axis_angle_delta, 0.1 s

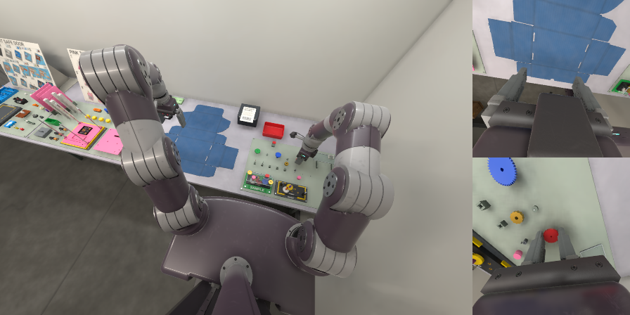R 479 -209 25, -1 0 -100, 94 -34 -1, 28. L 417 417 212, 0 0 -100, 0 -100 0, 94. Base. Camera 7 17 753, 48 12 -87, 24 -97 0

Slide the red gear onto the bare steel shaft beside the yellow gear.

right position: 0.0 -0.1 0.7; gripper: 1.8
left position: 0.0 0.0 0.0; rotation: 0.48 -0.88 0.01 0.1
base: 0.0 0.0 0.0
